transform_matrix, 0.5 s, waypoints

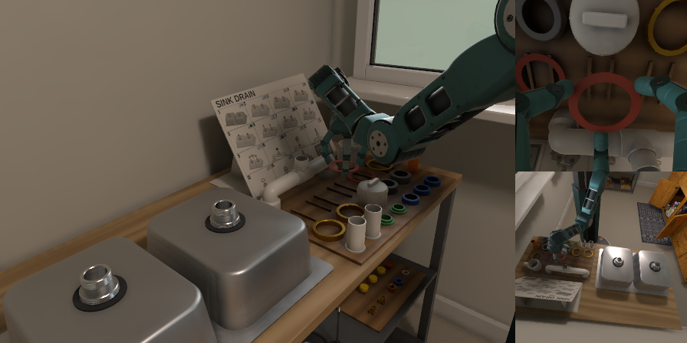R 231 -472 95, 0 -1 -100, 93 35 0, 77, tips 0 -42 152, 43 25 152, -42 24 152. Base. Camera 431 532 553, 3 -90 -43, -100 -2 -4
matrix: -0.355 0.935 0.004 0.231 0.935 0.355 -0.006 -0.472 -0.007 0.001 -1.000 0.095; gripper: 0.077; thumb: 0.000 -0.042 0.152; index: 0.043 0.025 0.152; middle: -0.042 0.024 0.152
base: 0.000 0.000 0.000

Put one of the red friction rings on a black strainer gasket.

matrix: -0.566 0.825 -0.003 0.331 0.825 0.566 0.000 -0.451 0.002 -0.002 -1.000 0.165; gripper: 0.062; thumb: 0.000 -0.034 0.151; index: 0.031 0.018 0.150; middle: -0.030 0.018 0.150
